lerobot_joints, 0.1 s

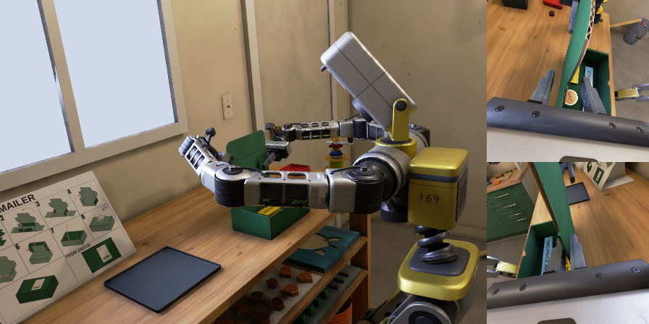R joints 88 43 -89 71 -25 63 -78, 545 -101 177, 1 93 -37, 100 -2 -2, 8. L joints 96 34 -87 66 -40 71 -64, 553 69 210, -3 -82 -58, -100 2 1, 43. Torso joints 342. Base. Camera -277 1074 622, 59 -76 -29, -80 -59 -10
{"right_j1.pos": 88.1, "right_j2.pos": 43.3, "right_j3.pos": -89.2, "right_j4.pos": 71.3, "right_j5.pos": -24.8, "right_j6.pos": 63.3, "right_j7.pos": -78.3, "right_grip.pos": 8, "left_j1.pos": 95.8, "left_j2.pos": 34.2, "left_j3.pos": -87.1, "left_j4.pos": 66.0, "left_j5.pos": -39.7, "left_j6.pos": 70.7, "left_j7.pos": -64.3, "left_grip.pos": 39, "t1.pos": 342.1, "forward.pos": 0.0, "left.pos": 0.0, "turn_left.pos": 0.0}

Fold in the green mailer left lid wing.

{"right_j1.pos": 88.2, "right_j2.pos": 43.6, "right_j3.pos": -89.3, "right_j4.pos": 71.8, "right_j5.pos": -24.9, "right_j6.pos": 62.9, "right_j7.pos": -78.0, "right_grip.pos": 5, "left_j1.pos": 95.0, "left_j2.pos": 41.6, "left_j3.pos": -87.4, "left_j4.pos": 73.0, "left_j5.pos": -41.1, "left_j6.pos": 65.3, "left_j7.pos": -60.5, "left_grip.pos": 45, "t1.pos": 342.1, "forward.pos": 0.0, "left.pos": 0.0, "turn_left.pos": 0.0}
